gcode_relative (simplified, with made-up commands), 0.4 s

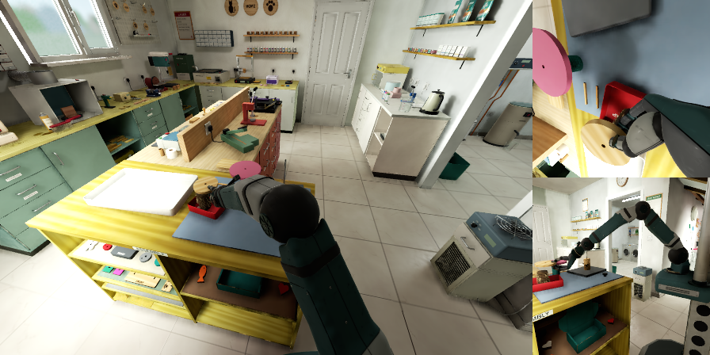R 683 412 997, 77 64 -3, 6 -11 -99, 5, tips 15 36 124, 21 57 126, 5 56 125. Base. Head 0 36. Camera 28 173 1537, 81 0 -59, -1 -100 0

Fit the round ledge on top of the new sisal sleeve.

G91 G1 X6.4 Y-78.3 Z41.5 A-0.1 B-0.1 C-5.4 S0.0
